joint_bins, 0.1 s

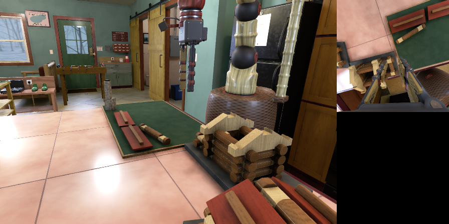R joints -11 10 25 85 1 60 -135, 604 116 230, -1 1 -100, -57 -82 0, 35. Torso joints 293. Camera 1075 524 331, -66 -69 -30, -73 68 1

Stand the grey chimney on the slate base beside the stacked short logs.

136 126 128 130 127 128 123 67 128
